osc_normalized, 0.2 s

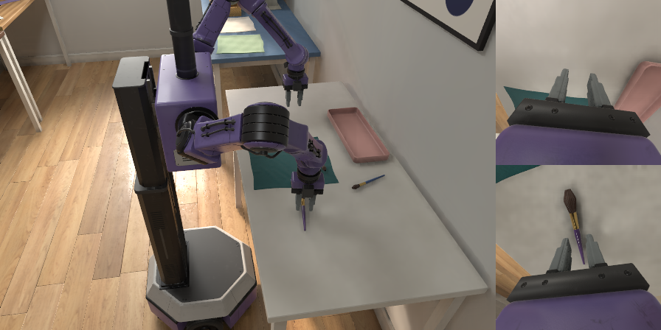R 380 -257 35, 0 0 -100, 98 -19 0, 30. L 461 272 97, 0 0 -100, 100 -2 0, 38. Base. Camera 105 -1050 893, 9 76 -64, 99 -13 -1

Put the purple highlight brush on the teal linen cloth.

[0.002, -0.007, -0.068, 0.001, 0.004, 0.008, 0.42, 0.000, 0.000, 0.000, 0.000, 0.000, 0.000, 0.20, 0.000, 0.000, 0.000]
